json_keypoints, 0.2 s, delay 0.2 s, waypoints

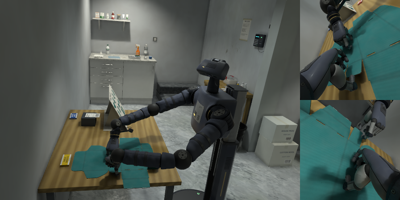R 638 31 -1, 1 1 -100, 14 99 2, 28, tips 16 17 106, 16 77 108, 6 43 75, -10 40 66, -21 39 60. L 637 190 35, 3 -12 -99, -20 97 -13, 28, tips 16 -17 107, 16 -76 107, 6 -43 75, -10 -40 66, -21 -39 60. Base. Camera 654 1284 861, -16 -93 -34, -99 14 8
{"right": {"points": [636.6, 29.1, 119.2, 634.3, 7.2, -1.2, 641.1, 54.6, -0.4], "thumb": [15.7, 17.0, 106.5], "index": [16.2, 76.8, 107.7], "middle": [6.0, 43.2, 74.7], "ring": [-10.0, 40.1, 66.1], "little": [-21.1, 39.0, 59.8]}, "left": {"points": [633.8, 205.1, 154.3, 632.1, 213.6, 32.2, 641.6, 166.9, 38.3], "thumb": [16.3, -16.9, 106.6], "index": [16.1, -76.4, 107.4], "middle": [6.0, -43.4, 74.6], "ring": [-10.1, -40.1, 65.8], "little": [-21.5, -38.6, 60.0]}, "base": [0.0, 0.0, 0.000]}

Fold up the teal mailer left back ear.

{"right": {"points": [636.7, 26.7, 111.9, 634.7, 5.1, -8.6, 641.8, 53.7, -7.5], "thumb": [13.8, 16.4, 106.6], "index": [16.1, 76.9, 108.6], "middle": [6.0, 43.2, 74.6], "ring": [-10.7, 39.7, 66.5], "little": [-20.4, 38.2, 60.0]}, "left": {"points": [635.1, 196.3, 168.3, 633.0, 205.0, 46.4, 642.4, 159.1, 52.1], "thumb": [16.9, -17.2, 105.9], "index": [16.1, -76.4, 107.2], "middle": [5.8, -43.4, 75.4], "ring": [-10.2, -40.2, 65.7], "little": [-21.4, -39.1, 60.0]}}
